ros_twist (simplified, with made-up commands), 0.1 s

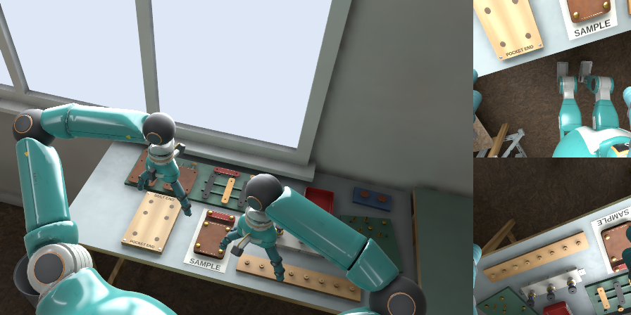R 365 -74 297, 0 0 -100, 0 100 0, 126, tips 0 -75 146, 12 74 147, -12 74 147. L 387 208 286, 0 0 -100, 0 -100 0, 126, tips 0 75 145, 12 -74 147, -12 -74 147. Base. Camera -124 -294 1158, 61 36 -71, 56 -82 7

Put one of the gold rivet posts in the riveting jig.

right_twist: {linear: {x: 0.000, y: 0.000, z: 0.000}, angular: {x: 0.00, y: 0.00, z: 0.00}}
right_gripper: {position: 0.126}
right_thumb: {thumb_x: 0.000, thumb_y: 0.000, thumb_z: 0.000}
right_index: {index_x: 0.000, index_y: 0.000, index_z: 0.000}
right_middle: {middle_x: 0.000, middle_y: 0.000, middle_z: 0.000}
left_twist: {linear: {x: 0.000, y: 0.000, z: 0.000}, angular: {x: 0.00, y: 0.00, z: 0.00}}
left_gripper: {position: 0.126}
left_thumb: {thumb_x: 0.000, thumb_y: 0.000, thumb_z: 0.000}
left_index: {index_x: 0.000, index_y: 0.000, index_z: 0.000}
left_middle: {middle_x: 0.000, middle_y: 0.000, middle_z: 0.000}
cmd_vel: {linear: {x: 0.000, y: 0.000}, angular: {z: 0.00}}
